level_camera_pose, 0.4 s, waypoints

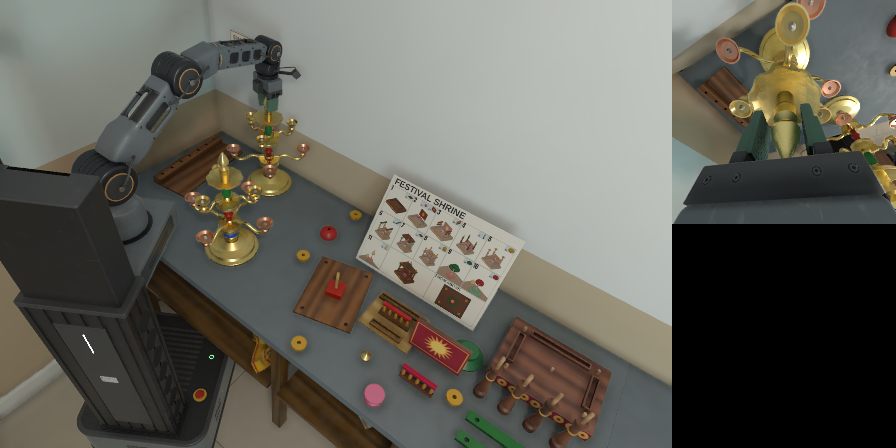R -157 780 1339, 0 100 0, 62 0 -78, 40. Base. Camera 1879, 7 70 71, 100 -9 0
R461695585500600500562500422040 B500500500

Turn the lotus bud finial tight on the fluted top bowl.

R461695585500600500563500423033
